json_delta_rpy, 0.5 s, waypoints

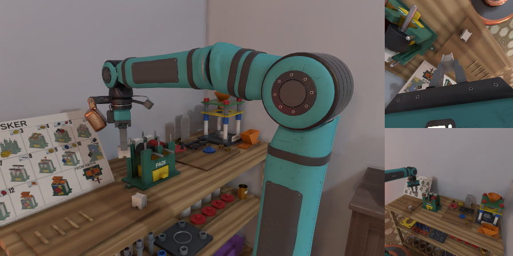R 566 14 191, 0 0 -100, -86 51 0, 24. Base. Camera -149 453 464, 66 -70 -26, -73 -69 0

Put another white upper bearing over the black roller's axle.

{"arm": {"position": {"x": 19.1, "y": -94.9, "z": 41.5}, "rotation": {"roll": 0.0, "pitch": 0.1, "yaw": 23.3}, "grip": 0.00}, "base": {"forward": 0.1, "left": -0.2, "turn_left": 0.0}}
